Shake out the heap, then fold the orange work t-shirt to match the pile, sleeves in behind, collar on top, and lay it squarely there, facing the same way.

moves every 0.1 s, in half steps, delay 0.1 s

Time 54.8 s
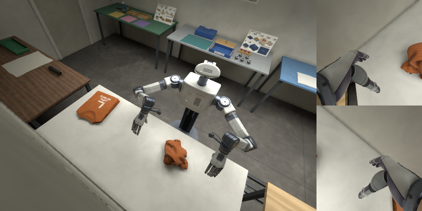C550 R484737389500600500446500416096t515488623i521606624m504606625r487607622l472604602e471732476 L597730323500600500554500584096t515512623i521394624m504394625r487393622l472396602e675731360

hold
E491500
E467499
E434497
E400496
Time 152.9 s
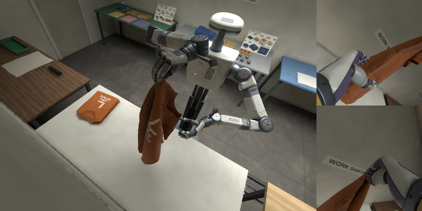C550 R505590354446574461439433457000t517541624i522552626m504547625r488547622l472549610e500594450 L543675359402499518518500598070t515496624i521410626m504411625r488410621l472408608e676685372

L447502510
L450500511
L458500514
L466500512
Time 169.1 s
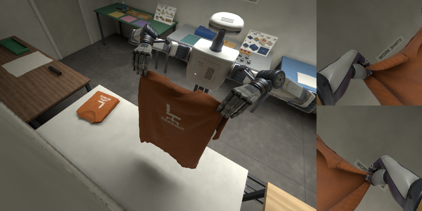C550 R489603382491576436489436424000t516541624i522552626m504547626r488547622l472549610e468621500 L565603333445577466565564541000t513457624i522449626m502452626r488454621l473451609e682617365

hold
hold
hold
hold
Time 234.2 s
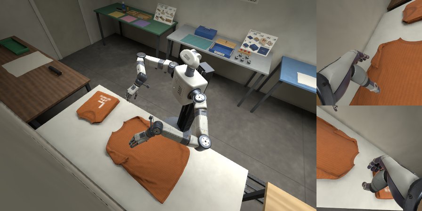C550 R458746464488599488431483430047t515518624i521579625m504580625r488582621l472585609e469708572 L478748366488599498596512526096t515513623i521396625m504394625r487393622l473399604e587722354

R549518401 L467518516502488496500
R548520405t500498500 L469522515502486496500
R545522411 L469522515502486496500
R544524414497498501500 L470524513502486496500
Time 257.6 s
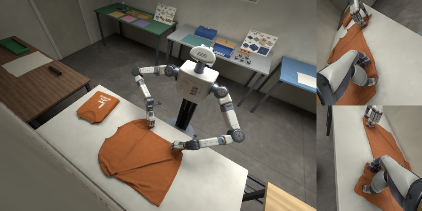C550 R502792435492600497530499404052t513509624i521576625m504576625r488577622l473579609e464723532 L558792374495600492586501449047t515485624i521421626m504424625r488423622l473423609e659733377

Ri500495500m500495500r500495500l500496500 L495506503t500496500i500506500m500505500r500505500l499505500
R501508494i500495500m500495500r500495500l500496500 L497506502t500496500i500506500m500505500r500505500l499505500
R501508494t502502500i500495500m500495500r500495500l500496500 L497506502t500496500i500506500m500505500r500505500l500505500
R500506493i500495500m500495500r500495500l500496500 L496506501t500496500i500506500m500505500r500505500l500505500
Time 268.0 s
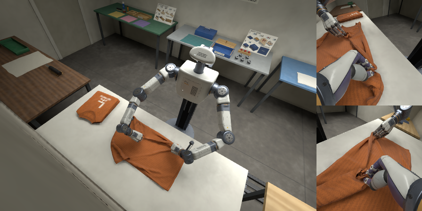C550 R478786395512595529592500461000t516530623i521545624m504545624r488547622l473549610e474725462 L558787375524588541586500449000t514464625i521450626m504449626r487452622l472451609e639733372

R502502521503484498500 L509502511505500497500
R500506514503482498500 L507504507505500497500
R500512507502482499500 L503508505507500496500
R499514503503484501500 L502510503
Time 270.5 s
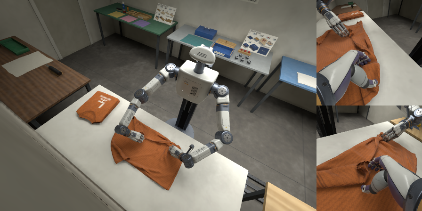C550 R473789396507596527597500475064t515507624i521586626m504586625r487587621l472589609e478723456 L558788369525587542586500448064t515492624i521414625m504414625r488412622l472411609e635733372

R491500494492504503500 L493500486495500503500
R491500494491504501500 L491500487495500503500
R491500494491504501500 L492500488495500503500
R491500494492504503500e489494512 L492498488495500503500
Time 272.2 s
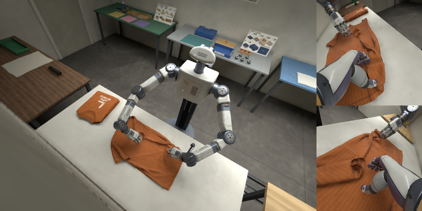C550 R469784392504599511592501462064t515507624i521586626m504586625r487587621l472589609e470722467 L555784362514595526588499453064t515492624i521414625m504414625r488413622l472411609e640730371

R487464499487522506500 L504464478468488517500
R487462502487524506500 L506462477469488518500
R484462506489530505500 L508460473473486513500
R482462509492534506500 L509460467478484510500
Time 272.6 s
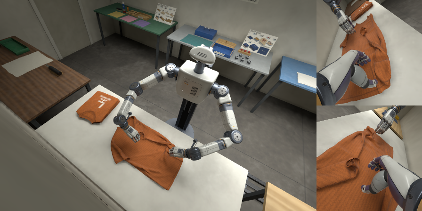C550 R466777392501600503586501449064t515507624i521586626m504586625r487587621l472589609e465721477 L555777357503600506592499460064t515492624i521414625m504414625r488413622l472411609e650726370

R476462511493540504500 L511460462480480506500
R469462516496542505500 L516462458483480504500
R464462522498542504500e479476559 L522464454485478503500
R459464525498540504500e482474555 L527466453486480504500
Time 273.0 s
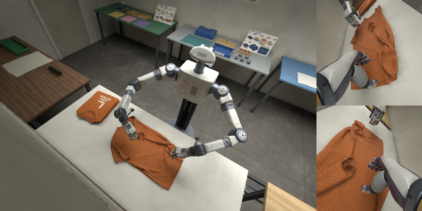C550 R462770394497600498570501429064t515507624i521586626m504586625r487587621l472589609e461719488 L557770349499600491596499471064t515492624i521414625m504414625r488413622l472411609e657722370

R456468527495538503500e484474556 L528468452486480504500
R454470528495536503500e489480553 L528468452486482504500
R455472530498534504500 L528472452487484502500
R457474529499530503500 L528474455489486502500
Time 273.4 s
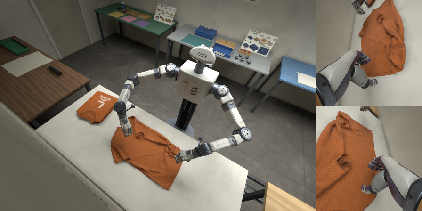C550 R453763398494600497549500413064t515507624i521586626m504586625r487587621l472589609e457714499 L563763340498598482599499485064t515492624i521414625m504414625r488413622l472411609e663718371

R462478525499526503500 L527480461489486502500
R467482522497522502500 L524482465491488501500
R480488513498514501500 L514490478
L506494491498498501500
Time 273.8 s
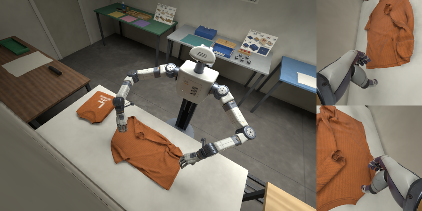C550 R445759403492600497532500405064t515507624i521586626m504586625r487587621l472589609e456712506 L568759331499597475600500494064t515492624i521414625m504414625r488413622l472411609e667716372

hold
L500502500
R500500500
hold
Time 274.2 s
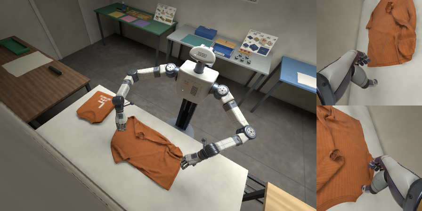C550 R444758404492600497529500404064t515507624i521586626m504586625r487587621l472589609e456711507 L569758330498597474600500495064t515492624i521414625m504414625r488413622l472411609e668715372

hold
R499500503 L498500501
hold
hold
hold
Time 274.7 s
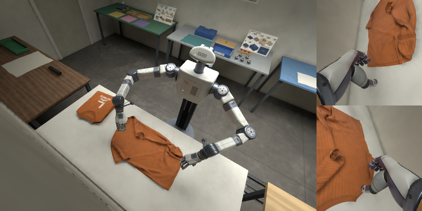C550 R444758404492600497530500404064t515507624i521586626m504586625r487587621l472589609e456711507 L569758330498597474600500495064t515492624i521414625m504414625r488413622l472411609e668716372

L501500519501494504500t500494500i500511500m500511500r500511500l500510500
L503502537501488512500
L505504554502484518500t500495500i500505500m500505500r500505500l500507499
L505504562503482522500t500495500i500503500m500503500r500503500
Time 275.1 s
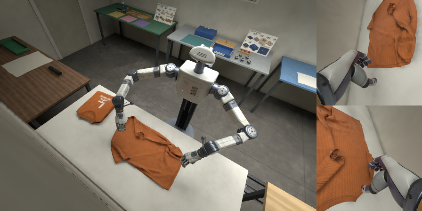C550 R444758404492600497530500404064t515507624i521586626m504586625r487587621l472589609e456711507 L569758335495596474600505500049t515488624i521423625m504423626r488423622l473421610e670716373

L504506567504480524500
L503510570502478525500t500496500i500502500
L503516573503476527500t500495500i500503500m500502500
L503518573504474528500t500498500i499500500m500500499
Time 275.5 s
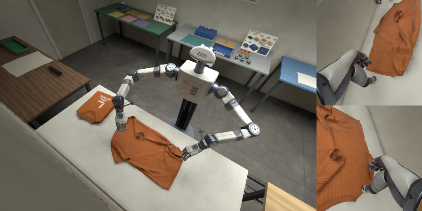C550 R444758404492600497530500404064t515507624i521586626m504586625r487587621l472589609e456711507 L569760348484595474597520514043t515483624i521425625m504425626r488424622l473422609e680717379

L502520571504474531500i500499500m500499500
L500522569504474531500m500499500
L498528566499474532500
L498532562497474531500e515582569
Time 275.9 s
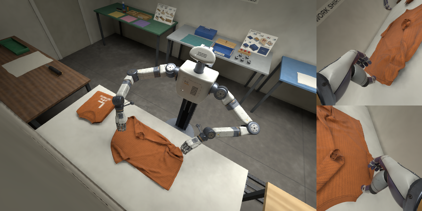C550 R444758404492600497530500404064t515507624i521586626m504586625r487587621l472589609e456711507 L568764362469591472587539530042t515481624i521425625m504425625r488424622l473422609e687723388

L497540557493474533500e511596589
L496546551492476532500e503608613
L496554548491476530500e495612638
L497556543492478527500e484606657
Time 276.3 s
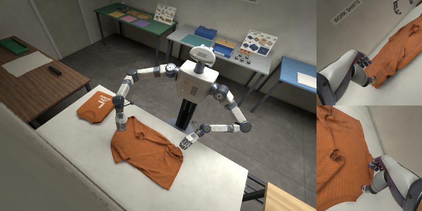C550 R444758404492600497530500404064t515507624i521586626m504586625r487587621l472589609e456711507 L567771372456581462570558542042t515481624i521424625m504425625r488424622l473422609e689741404

L497558535491480526500e474592666
L497558531491480523500
L496552527492484520500
L497544521494486516500
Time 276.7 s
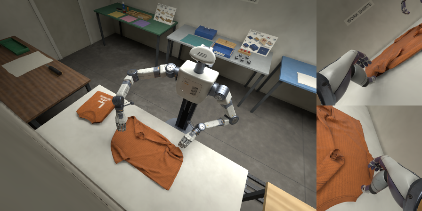C550 R444758404492600497530500404064t515507624i521586626m504586625r487587621l472589609e456711507 L566782378449571451553571547042t515481624i521424625m504425625r488424622l473422609e683759436

L499530513
hold
L500502500
hold
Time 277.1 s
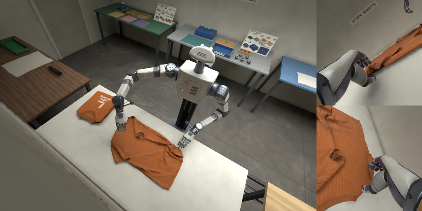C550 R444758405492600497530500404064t515507624i521586626m504586625r487587621l472589609e456711507 L565786381447567447547574547042t515481624i521424625m504425625r488424622l473422609e674765459

hold
hold
hold
L499498498
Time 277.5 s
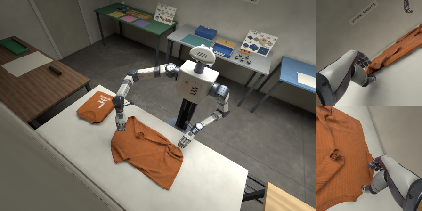C550 R444758405492600497530500404064t515507624i521586626m504586625r487587621l472589609e456711507 L566786381448567447547574547042t515481624i521424625m504425625r488424622l473422609e674765459

hold
hold
hold
L492504496
L483506489
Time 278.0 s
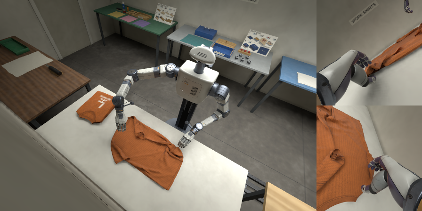C550 R444758404492600497530500404064t515507624i521586626m504586625r487587621l472589609e456711507 L566786380448567447547574547042t515481624i521424625m504425625r488424622l473422609e674765458

L476508485
L473508482
L471508478
L469504475
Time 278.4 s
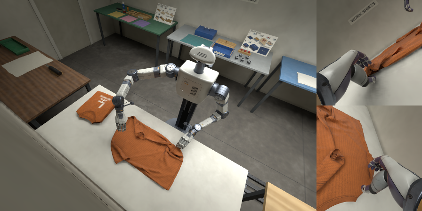C550 R444758404492600498530500404064t515507624i521586626m504586625r487587621l472589609e456711507 L562787378448567447547574547042t515481624i521424625m504425625r488424622l473422609e670767455

L471502474
L473500474
L477500477
L481500482e489504469
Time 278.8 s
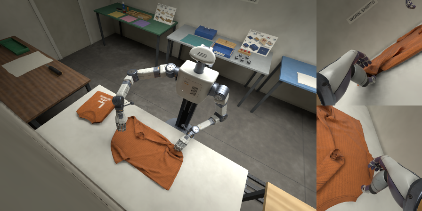C550 R444758404492600498530500404064t515507624i521586626m504586625r487587621l472589609e456711507 L556788373448567447547574547041t516481624i521424625m504425625r488424622l473422609e666770448

hold
L497500495
hold
hold
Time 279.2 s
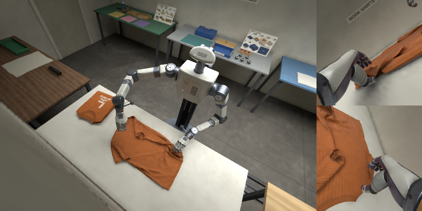C550 R444758404492600497530500404064t515507624i521586626m504586625r487587621l472589609e456711507 L554788370448567447547574547041t516481624i521424625m504425625r488424622l473422609e665770444

Lt499501500
hold
Lt499501501
L500502500t499502501
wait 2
L500502500t500495500i500505500m500505500r500505500l500505500
L501502502
L504502502t500495500i500505500m500505500r500506500l500505500
L505502504t500495500i500505500m500505500r500506500l500505500
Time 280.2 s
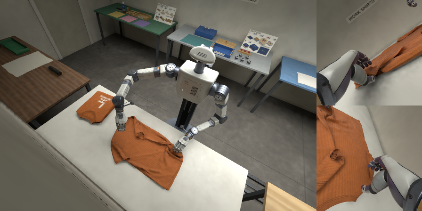C550 R444758404492600497530500404064t515507624i521586626m504586625r487587621l472589609e456711507 L554788370448567447547574547034t515477625i521428625m504428625r488428622l473426609e665770444

Lt500495500i500505500m500505500r500506500l500505500
L502500503t500495500i500505500m500505500r500506500l500505500
L504500502t500495500i500505500m500505500r500506500l500505500
L505502504t500495500i500505500m500505500r500506500l500505500
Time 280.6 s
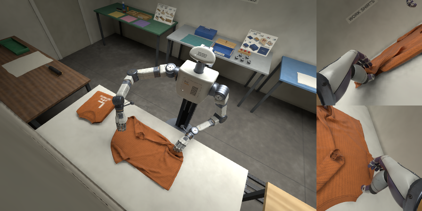C550 R444758405492600497530500404064t515507624i521586626m504586625r487587621l472589609e456711507 L555789371448567447547574547022t515471625i521434625m504434625r488436622l473432609e665770445

L505502504t500494500i500505500m500505500r500506500l500505500
L503502505t500494500i500506500m500505500r500506500l500505500
L503500505t500494500i500506500m500505500r500506500l500505500
L503502505t500494500i500506500m500505500r500506499l500505500
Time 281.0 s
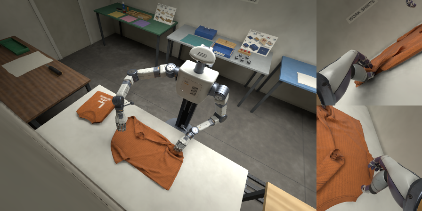C550 R444758405492600497530500404064t515507624i521586626m504586625r487587621l472589609e456711507 L555789372448567447547574547009t515465625i521441626m504441626r488443622l473438609e665770447

Lt500494500i500506500m500506500r500506499l500505500
L502502503t500493499i500506499m500506499r500505500l500505500
Lt500492499i500508498m500506499r500504500l500505500
Lt500496499m500507499l500505500
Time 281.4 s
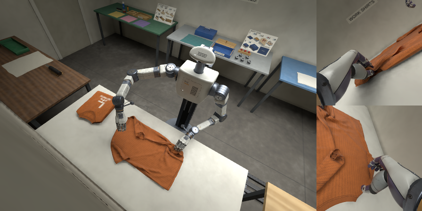C550 R444758404492600497530500404064t515507624i521586626m504586625r487587621l472589609e456711507 L556789373448567447547574547001t515461626i521446626m504446626r488450622l473444609e666770448

Li499503499m500507499l500505500
Lt501487496i499506498m500504498
Lt502478493i499510497m501504497
Lt502472490i499514495m501506496
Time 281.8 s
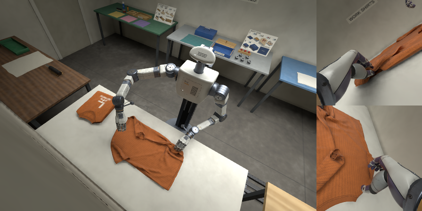C550 R444758404492600497530500404064t515507624i521586626m504586625r487587621l472589609e456711507 L556789373448567447547574547000t515462626i521447626m504449627r488453621l473450609e666770449

Lt502473490
hold
hold
L503486501504500495500t502473490
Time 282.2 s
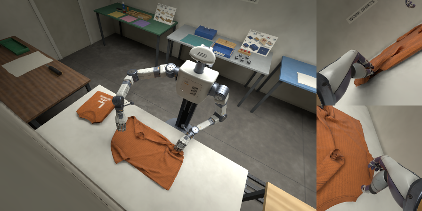C550 R444758404492600497530500404064t515507624i521586626m504586625r487587621l472589609e456711507 L556789373448567447547574547000t516460626i523448626m504448626r488453621l473451609e666770449

L505474504509500489500
L506466506514500486500m500508496
L506466506518500483500t502472490i497516494m501509496
L503464505518500481500m501509496
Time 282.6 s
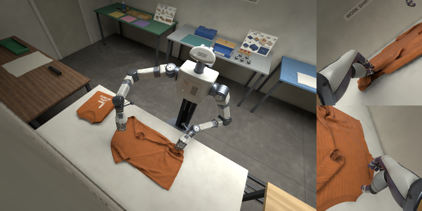C550 R444758404492600498530500404064t515507624i521586626m504586625r487587621l472589609e456711507 L557785374452573452552568552000t516459626i523447626m503449626r488453621l473451609e671767437

L501464502521500477500t501472489
L497466495523498477500
L493466490525498476500
L490468485525498476500m501509496
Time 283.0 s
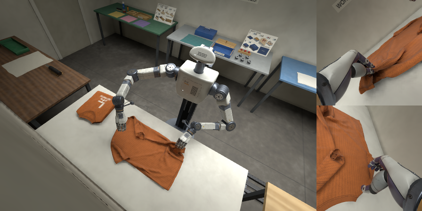C550 R444758405492600498530500404064t515507624i521586626m504586625r487587621l472589609e456711507 L557778374464586463560552562000t516458626i527449626m504449626r488453621l473451609e672762420

L488470482526498473500
L484472477527498472500
L482478473527498472500e429484429
L481486472527496472500e426484436
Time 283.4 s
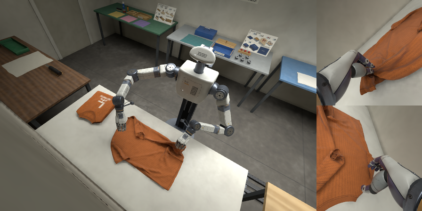C550 R444758405492600498530500404064t515507624i521586626m504586625r487587621l472589609e456711507 L556773371480596479566529569000t516458626i527449626m504449627r488453621l473451609e663760406

L480494473528496474500
L480500473530496473500
L477504469530496473500
L476508468528496474500
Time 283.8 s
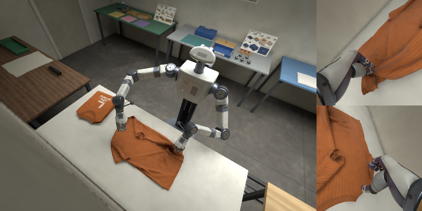C550 R444758404492600498530500404064t515507624i521586626m504586625r487587621l472589609e456711507 L553773366498600498567503574000t516458626i527449626m504449627r488453621l473451609e649757394

L477512465528496474500
L478512467527496475500
L479514468527496475500
L478518471526496478500
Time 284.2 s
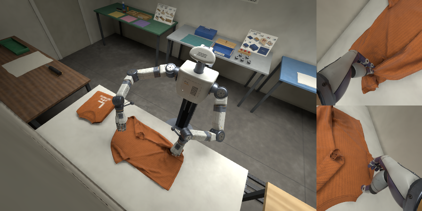C550 R444758404492600498530500404064t515507624i521586626m504586625r487587621l472589609e456711507 L549775360515597518563477574000t516458626i527449626m504449627r488453621l473451609e634753388

L478522471524496479500
L481528472523496480500
L483532475523498480500
L486534478521498481500
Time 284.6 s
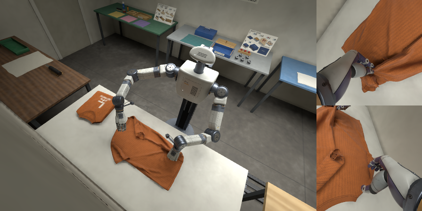C550 R444758404492600498530500404064t515507624i521586626m504586625r487587621l472589609e456711507 L546779355528590535556456570000t516458626i527449626m504449627r488453621l473451609e622748384

L487534480519498485500
L488532482516498487500
L489528483514498488500e463472491
L493516490507498493500e479478490
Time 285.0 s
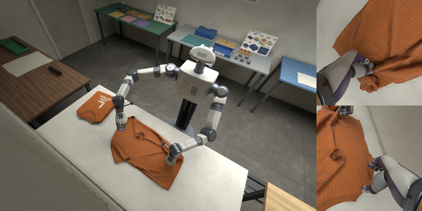C550 R444758404492600498530500404064t515507624i521586626m504586625r487587621l472589609e456711507 L544785352536581547550441563000t516458626i527449626m504449627r488453621l473451609e612744383

hold
hold
hold
hold
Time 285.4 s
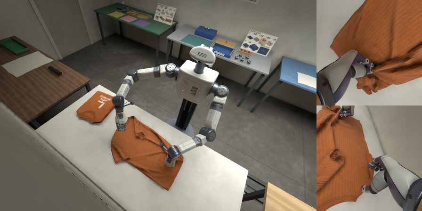C550 R444758404492600497530500404064t515507624i521586626m504586625r487587621l472589609e456711507 L543787351538579549549439562000t516458626i527449626m504449627r488453621l473451609e609741382

hold
hold
hold
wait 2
Lt501474490i493513495
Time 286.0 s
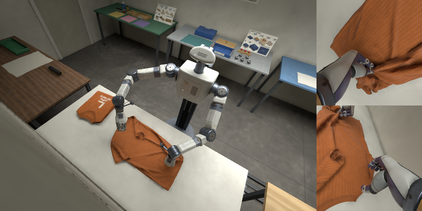C550 R444758405492600497530500404064t515507624i521586626m504586625r487587621l472589609e456711507 L543787351537579548549439562000t516458626i527449626m504449627r488453621l473451609e609741382

Lt500485494i494507497m500501497r499493501l498494501
Lt499507499i496491500m500489499r499486501l498485501
Lt500518499i498481500m500476501r499478500l500476500
Lt501524499i499479500m500481500r501484500l501480499
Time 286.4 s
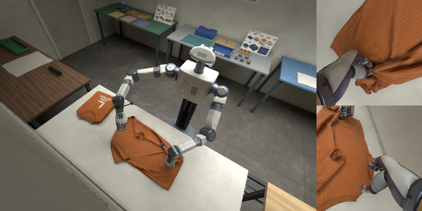C550 R444758404492600497530500404064t515507624i521586626m504586625r487587621l472589609e456711507 L543787351538579548549439562002t514460625i522445626m504442626r487443622l471440610e609741382

Lt500519499i499484499m500488499r501491499
Lt500508500m500497499r501493500l501495499
Li500498499
Lr500496500
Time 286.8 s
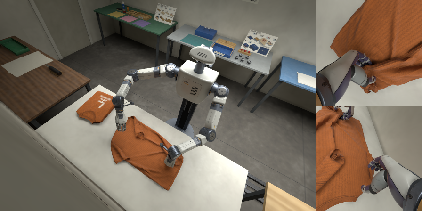C550 R444758404492600497530500404064t515507624i521586626m504586625r487587621l472589609e456711507 L543787351538579548549439562041t515481625i521425625m504425626r488427622l473424609e609741382

hold
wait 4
L499500498
L493496490e492484491
L487488480e486470483
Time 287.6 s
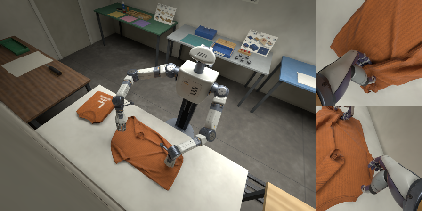C550 R444758404492600497530500404064t515507624i521586626m504586625r487587621l472589609e456711507 L543787351538579548549439562041t515481625i521425625m504425626r488425622l473423609e609741381

L481478472497500502500e485466481
L482470469493500504500
L481460467489500509500
L483454468486500512500
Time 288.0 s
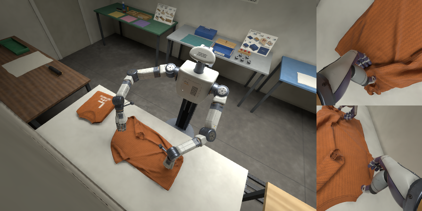C550 R444758404492600498530500404064t515507624i521586626m504586625r487587621l472589609e456711507 L540783346537580547549440563041t515481625i521425625m504425626r488425622l473423609e607735378

L493456476483506514500
L502458484484514516500
L509462492485522517500
L516462494484528520500
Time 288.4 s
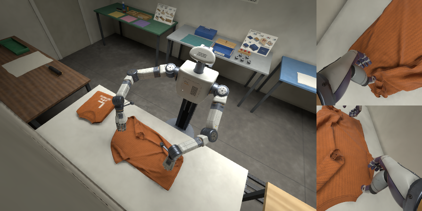C550 R444758404492600497530500404064t515507624i521586626m504586625r487587621l472589609e456711507 L538775341531588537557452567041t515481625i521425625m504425626r488425622l473423609e610734376

L523466494484530520500
L529466493483532518500
L532468491485532517500
L536470493485532517500
